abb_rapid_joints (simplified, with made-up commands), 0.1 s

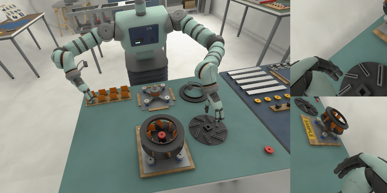R joints 41 75 -15 105 -122 83 159, 529 -333 172, 0 0 -100, 87 49 0, 42, tips 13 12 104, 20 66 105, 6 67 105. L joints 76 43 -55 70 69 -86 83, 692 210 94, -1 0 -100, -96 -26 1, 48, tips 13 -9 105, 20 -70 105, 6 -69 105. Torso joints 206. Base. Camera 1098 -89 644, -74 3 -67, 13 99 -10
T_ROB_R: MoveAbsJ [41.4,75.4,-15.4,105.0,-122.3,82.7,158.8], v10, fine, tool0;
T_ROB_R: g_MoveTo 41.5;
T_ROB_R: Set_thumb [12.6,12.3,104.4];
T_ROB_R: Set_index [20.1,66.2,105.4];
T_ROB_R: Set_middle [5.6,66.6,105.4];
T_ROB_L: MoveAbsJ [76.0,42.8,-54.8,69.9,68.8,-86.2,83.3], v10, fine, tool0;
T_ROB_L: g_MoveTo 47.8;
T_ROB_L: Set_thumb [12.5,-9.1,104.7];
T_ROB_L: Set_index [20.4,-69.8,105.3];
T_ROB_L: Set_middle [5.8,-69.1,105.5];
Set_torso [205.6];
Set_base [0.0,0.0,0.0];

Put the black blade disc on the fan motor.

T_ROB_R: g_MoveTo 41.4;
T_ROB_R: Set_thumb [12.8,12.4,104.4];
T_ROB_R: Set_index [19.8,66.5,105.4];
T_ROB_R: Set_middle [5.5,66.4,105.3];
T_ROB_L: MoveAbsJ [73.9,39.4,-56.0,65.5,64.1,-82.0,83.7], v300, fine, tool0;
T_ROB_L: g_MoveTo 47.6;
T_ROB_L: Set_thumb [12.3,-9.2,104.7];
T_ROB_L: Set_index [20.3,-70.0,105.3];
T_ROB_L: Set_middle [5.8,-69.2,105.5];
